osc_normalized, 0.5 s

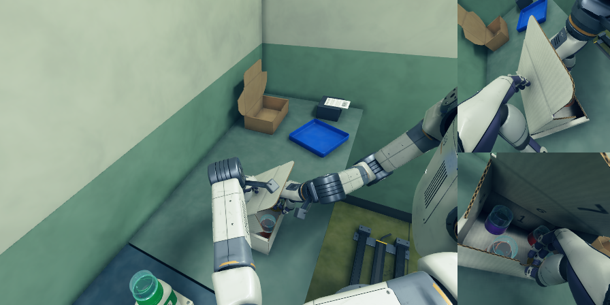R 451 -14 852, 13 -3 -99, 96 -24 14, 7, tips 15 37 125, 23 66 123, 6 52 124, -10 43 56, -22 42 51. L 519 88 945, -4 13 -99, -16 98 13, 96, tips 15 25 116, 21 -117 117, 4 -120 117, -12 -120 113, -28 -116 93. Base. Camera 283 508 1564, 43 -64 -64, -87 -49 -9

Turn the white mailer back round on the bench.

[-0.004, 0.011, -0.001, 0.000, 0.001, -0.012, 0.99, 0.000, 0.000, 0.000, 0.000, 0.000, 0.000, 0.000, 0.000, 0.000, 0.000, 0.000, 0.000, 0.000, 0.000, 0.000, 0.005, -0.004, -0.003, 0.000, 0.000, 0.000, -1.00, 0.000, 0.000, 0.000, 0.001, -0.011, -0.008, 0.000, 0.000, 0.000, 0.000, 0.000, 0.000, 0.000, 0.000, 0.000, 0.000, 0.000, 0.000]
